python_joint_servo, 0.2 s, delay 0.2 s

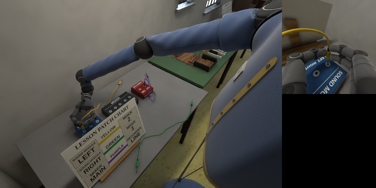R joints 64 16 -97 42 -69 72 83, 773 30 886, -46 87 -19, 88 47 0, 5, tips 0 -16 159, 15 9 160, -15 13 161. Torso joints 880. Base. Camera 272 409 1665, 27 -67 -69, -91 -40 4
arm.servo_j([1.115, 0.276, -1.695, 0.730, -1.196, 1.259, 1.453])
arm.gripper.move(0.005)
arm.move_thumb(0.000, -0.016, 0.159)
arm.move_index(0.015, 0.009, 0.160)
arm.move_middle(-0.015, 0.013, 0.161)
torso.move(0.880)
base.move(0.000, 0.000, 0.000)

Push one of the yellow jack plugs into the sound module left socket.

arm.servo_j([1.113, 0.240, -1.772, 0.668, -1.150, 1.326, 1.450])
arm.gripper.move(0.000)
arm.move_thumb(0.000, -0.001, 0.150)
arm.move_index(0.015, -0.004, 0.153)
arm.move_middle(-0.015, -0.001, 0.153)
